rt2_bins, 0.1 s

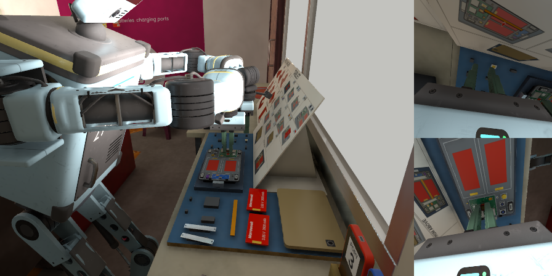R 421 150 66, 0 0 -100, -100 -2 0, 10. L 479 346 59, 0 0 -100, 4 -100 0, 24. Base. Camera 491 -656 460, -16 90 -40, 99 15 -4

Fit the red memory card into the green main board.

0 128 128 128 128 128 127 239 128 128 128 128 128 127 199 128 128 128
